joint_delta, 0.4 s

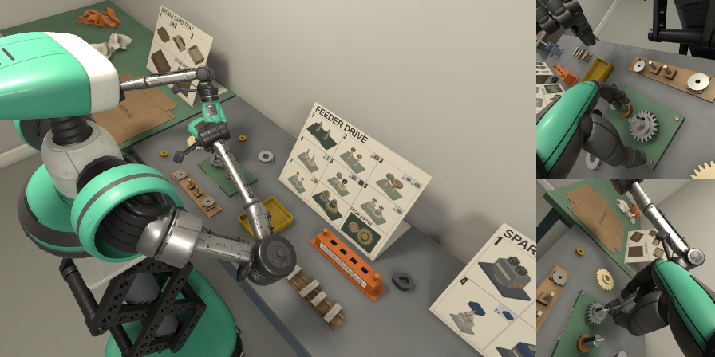R joints 53 41 -56 135 64 -61 -9, 334 47 203, 27 23 -94, 4 97 25, 10, tips 15 29 124, 15 64 125, 6 44 74, -10 41 66, -21 39 59. L joints 57 47 -55 98 103 -88 -75, 414 135 112, 2 -2 -100, 47 88 -1, 76, tips 15 -1 125, 24 -92 126, 6 -93 125, -10 -41 65, -22 -39 59. Torso joints 319. Base. Camera -30 -687 938, 43 51 -75, 76 -65 0

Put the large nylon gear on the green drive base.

R500501501501501500500499t500500500i501500500m500500500r500500500l500500499 L477568527419527428337499t500500500i500500500m500500500r500500501l500500501 B500500500
